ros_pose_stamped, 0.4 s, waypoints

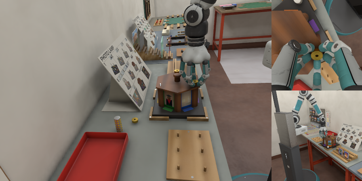R 316 -252 138, 0 1 -100, 24 97 0, 27, tips 0 -22 146, 21 -7 146, 13 18 147, -11 18 147, -19 -7 146. Base. Camera 617 399 502, -8 -87 -48, -98 16 -12
pose: {position: {x: 0.3158, y: -0.2525, z: 0.1383}, orientation: {x: -0.122, y: -0.993, z: -0.003, w: 0.002}}
gripper: {position: 0.0273}
thumb: {thumb_x: 0.0000, thumb_y: -0.0218, thumb_z: 0.1462}
index: {index_x: 0.0205, index_y: -0.0069, index_z: 0.1461}
middle: {middle_x: 0.0131, middle_y: 0.0177, middle_z: 0.1467}
ring: {ring_x: -0.0115, ring_y: 0.0178, ring_z: 0.1467}
little: {little_x: -0.0194, little_y: -0.0066, little_z: 0.1462}
base: {forward: 0.0000, left: 0.0000, turn_left: 0.000}

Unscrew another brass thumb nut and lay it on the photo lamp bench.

pose: {position: {x: 0.3163, y: -0.2523, z: 0.1380}, orientation: {x: -0.523, y: -0.852, z: -0.001, w: 0.002}}
gripper: {position: 0.0340}
thumb: {thumb_x: 0.0000, thumb_y: -0.0238, thumb_z: 0.1462}
index: {index_x: 0.0233, index_y: -0.0072, index_z: 0.1460}
middle: {middle_x: 0.0150, middle_y: 0.0208, middle_z: 0.1461}
ring: {ring_x: -0.0149, ring_y: 0.0204, ring_z: 0.1463}
little: {little_x: -0.0233, little_y: -0.0073, little_z: 0.1467}
base: {forward: -0.0001, left: -0.0002, turn_left: 0.000}
